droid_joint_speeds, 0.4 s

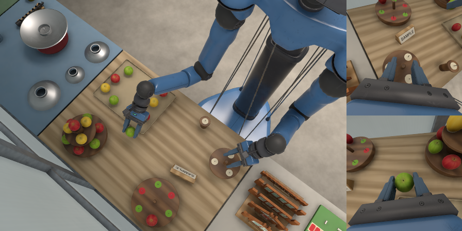R joints 21 7 111 22 -77 152, 591 -324 91, 71 12 -70, 17 -99 0, 47. L joints -5 -12 141 22 -91 154, 429 97 133, 52 -43 -73, -63 -77 0, 40. Torso joints 646. Base. Camera 760 61 1373, -26 -21 -94, -62 78 0

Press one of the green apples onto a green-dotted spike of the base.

[-0.43, 0.36, -0.48, -0.11, 0.18, 0.11, 0.57, 0.00, 0.00, 0.00, 0.00, 0.00, 0.00, 0.57, 0.000, 0.000, 0.000, 0.000]
